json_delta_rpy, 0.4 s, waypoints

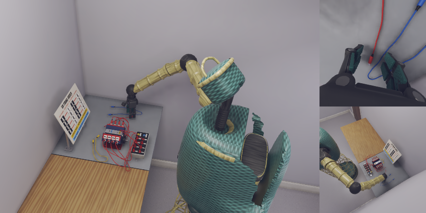R 727 -585 41, 1 0 -100, 65 -76 1, 60. Base. Camera 56 934 1534, 21 -73 -65, -94 -34 8

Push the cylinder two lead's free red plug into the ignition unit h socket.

{"arm": {"position": {"x": 0.3, "y": 1.3, "z": 0.2}, "rotation": {"roll": 0.0, "pitch": 0.4, "yaw": 0.1}}}
